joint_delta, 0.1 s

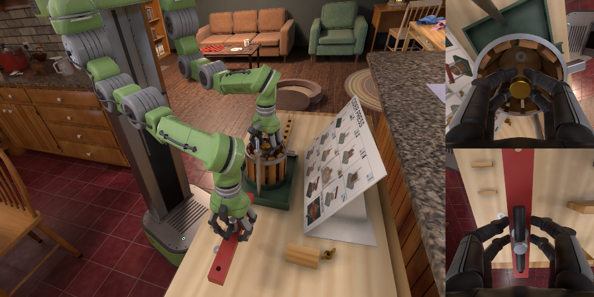R joints 5 42 35 17 143 114 118, 672 -243 120, 0 1 -100, 94 34 0, 29, tips 18 -22 145, 18 23 146, -18 23 146, -18 -22 146. L joints -15 11 64 31 50 -134 64, 575 64 149, 0 0 -100, -100 2 0, 8, tips 19 13 145, 18 -11 145, -18 -10 144, -18 11 145. Torso joints 719. Base. Camera 956 -526 668, -58 58 -58, 75 65 -11

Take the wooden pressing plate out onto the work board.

R500497507500498505498485t500528487i500458477m500459477r500541477 L500495508500503495503492t500492498i500513495m500509497r500489496 B500500500
